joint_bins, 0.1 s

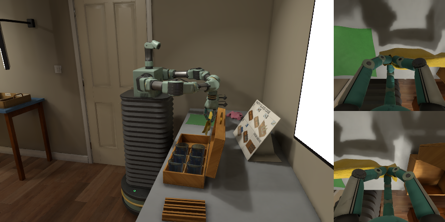R joints 95 44 -97 91 -120 104 -46, 540 -269 146, 0 0 -100, -50 -86 0, 5, tips 0 -16 143, 5 -1 146, -11 1 144. L joints 94 -1 -96 67 -117 104 -25, 541 -68 146, 0 0 -100, 50 -87 0, 4, tips 0 15 143, 7 2 144, -7 -1 144. Torso joints 377. Base. Camera 572 -1774 670, -21 93 -29, 98 22 -1

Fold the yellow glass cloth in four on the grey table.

125 131 128 135 126 125 133 43 128 128 128 128 128 128 128 128 128 126 130 128 136 126 126 135 41 128 128 128 128 128 128 128 128 128 128 128 128 128
